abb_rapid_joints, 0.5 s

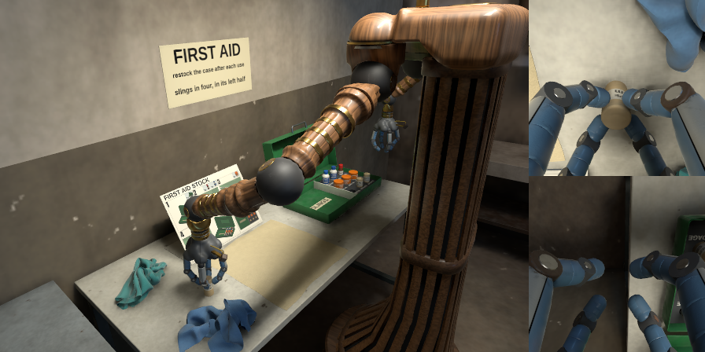R joints 100 99 -133 108 85 -47 -32, 332 -694 979, 0 0 -100, 79 61 0, 46, tips 0 -33 179, 33 0 179, 0 33 179, -32 0 179. L joints 88 71 -119 93 67 -64 -37, 491 598 865, 0 0 -100, -61 79 0, 27, tips 0 22 178, 24 0 178, 1 -24 178, -24 0 179. Torso joints 528. Base. Camera -291 1266 1678, 56 -73 -40, -81 -59 -5
T_ROB_R: MoveAbsJ [100.4,98.9,-132.7,108.1,85.2,-46.8,-31.7], vmax, fine, tool0;
T_ROB_R: g_MoveTo 46.4;
T_ROB_R: Set_thumb [0.0,-32.9,178.7];
T_ROB_R: Set_index [32.8,0.2,178.7];
T_ROB_R: Set_middle [0.0,33.1,178.9];
T_ROB_R: Set_ring [-32.4,0.4,178.6];
T_ROB_L: MoveAbsJ [88.4,71.3,-119.0,93.4,67.4,-63.7,-37.1], vmax, fine, tool0;
T_ROB_L: g_MoveTo 27.2;
T_ROB_L: Set_thumb [0.0,22.4,178.4];
T_ROB_L: Set_index [23.9,-0.1,177.8];
T_ROB_L: Set_middle [0.6,-24.4,178.3];
T_ROB_L: Set_ring [-23.9,0.1,178.6];
Set_torso [528.4];
Set_base [0.0,0.0,0.0];

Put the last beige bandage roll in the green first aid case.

T_ROB_R: Set_thumb [0.0,-33.0,178.7];
T_ROB_R: Set_index [32.9,0.6,178.6];
T_ROB_R: Set_middle [0.0,33.0,178.9];
T_ROB_R: Set_ring [-32.5,0.4,178.6];
T_ROB_L: MoveAbsJ [89.4,73.8,-117.5,97.5,68.6,-66.0,-35.6], vmax, fine, tool0;
T_ROB_L: g_MoveTo 12.6;
T_ROB_L: Set_thumb [0.0,13.8,173.7];
T_ROB_L: Set_index [11.8,0.0,171.8];
T_ROB_L: Set_middle [-0.5,-11.6,171.9];
T_ROB_L: Set_ring [-10.0,0.0,172.2];
Set_base [0.0,0.1,0.0];
